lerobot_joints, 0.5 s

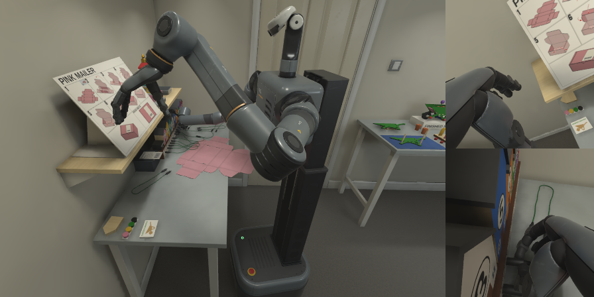R joints 21 31 17 47 -11 -59 112, 530 -695 26, 47 -7 -88, -42 -89 -15, 0, tips 13 37 107, 25 56 111, 6 45 64, -14 43 57. L joints 62 72 -21 117 74 -101 50, 552 241 524, 0 0 -100, -100 0 0, 96, tips 17 13 122, 29 -106 123, 6 -107 125, -18 -107 121. Torso joints 735. Base. Camera 425 818 743, -13 -85 -51, -99 15 0
{"right_j1.pos": 20.9, "right_j2.pos": 31.3, "right_j3.pos": 16.8, "right_j4.pos": 47.3, "right_j5.pos": -10.7, "right_j6.pos": -58.8, "right_j7.pos": 111.9, "right_grip.pos": 0, "right_thumb_x.pos": 13.4, "right_thumb_y.pos": 36.5, "right_thumb_z.pos": 106.5, "right_index_x.pos": 24.7, "right_index_y.pos": 55.9, "right_index_z.pos": 110.8, "right_middle_x.pos": 5.6, "right_middle_y.pos": 44.9, "right_middle_z.pos": 63.7, "right_ring_x.pos": -13.6, "right_ring_y.pos": 42.8, "right_ring_z.pos": 56.6, "left_j1.pos": 61.9, "left_j2.pos": 71.9, "left_j3.pos": -21.4, "left_j4.pos": 117.0, "left_j5.pos": 74.3, "left_j6.pos": -101.0, "left_j7.pos": 49.7, "left_grip.pos": 100, "left_thumb_x.pos": 16.9, "left_thumb_y.pos": 12.6, "left_thumb_z.pos": 122.0, "left_index_x.pos": 29.1, "left_index_y.pos": -106.0, "left_index_z.pos": 123.5, "left_middle_x.pos": 5.6, "left_middle_y.pos": -106.9, "left_middle_z.pos": 124.6, "left_ring_x.pos": -18.0, "left_ring_y.pos": -107.0, "left_ring_z.pos": 121.0, "t1.pos": 734.7, "forward.pos": 0.0, "left.pos": 0.0, "turn_left.pos": 0.0}

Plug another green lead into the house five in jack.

{"right_j1.pos": 20.4, "right_j2.pos": 31.0, "right_j3.pos": 16.7, "right_j4.pos": 48.2, "right_j5.pos": -10.9, "right_j6.pos": -58.4, "right_j7.pos": 112.0, "right_grip.pos": 0, "right_thumb_x.pos": 22.5, "right_thumb_y.pos": 63.4, "right_thumb_z.pos": 88.5, "right_index_x.pos": 22.7, "right_index_y.pos": 26.5, "right_index_z.pos": 84.5, "right_middle_x.pos": 5.6, "right_middle_y.pos": 44.8, "right_middle_z.pos": 63.8, "right_ring_x.pos": -13.4, "right_ring_y.pos": 42.6, "right_ring_z.pos": 57.3, "left_j1.pos": 61.9, "left_j2.pos": 71.8, "left_j3.pos": -21.5, "left_j4.pos": 116.6, "left_j5.pos": 74.2, "left_j6.pos": -100.8, "left_j7.pos": 49.4, "left_grip.pos": 100, "left_thumb_x.pos": 16.8, "left_thumb_y.pos": 12.6, "left_thumb_z.pos": 122.0, "left_index_x.pos": 29.1, "left_index_y.pos": -106.0, "left_index_z.pos": 123.5, "left_middle_x.pos": 5.6, "left_middle_y.pos": -106.9, "left_middle_z.pos": 124.6, "left_ring_x.pos": -18.0, "left_ring_y.pos": -107.0, "left_ring_z.pos": 121.0, "t1.pos": 734.5, "forward.pos": 0.3, "left.pos": 0.0, "turn_left.pos": 0.1}
